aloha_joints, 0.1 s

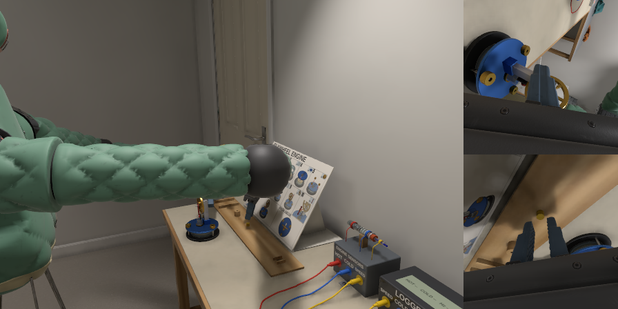R joints 85 14 -103 79 -78 71 105, 800 134 54, -18 17 -97, -68 -74 0, 20. L joints 51 56 -64 104 129 -67 10, 670 183 108, -28 -84 -46, -15 -44 89, 0. Torso joints 690. Base. Camera 278 -965 615, 37 89 -26, 92 -40 -5
[0.893, 0.983, -1.120, 1.824, 2.245, -1.162, 0.173, 0.00, 1.491, 0.236, -1.792, 1.386, -1.362, 1.241, 1.835, 0.18, 0.690, 0.000, 0.000, 0.000]

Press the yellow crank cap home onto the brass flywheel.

[0.895, 0.984, -1.120, 1.825, 2.244, -1.163, 0.176, 0.00, 1.484, 0.229, -1.815, 1.379, -1.363, 1.216, 1.831, 0.22, 0.689, 0.000, 0.000, 0.000]
